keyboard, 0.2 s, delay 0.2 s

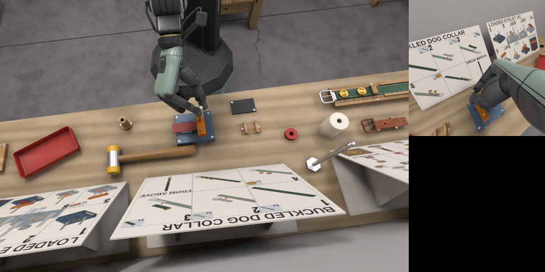R -26 556 274, 56 74 -38, -61 5 -79, 0, tips 20 39 149, 22 61 150, 8 54 76, -14 51 67. Base. Camera 708, -1 94 34, 100 1 0

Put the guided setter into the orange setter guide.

> f1
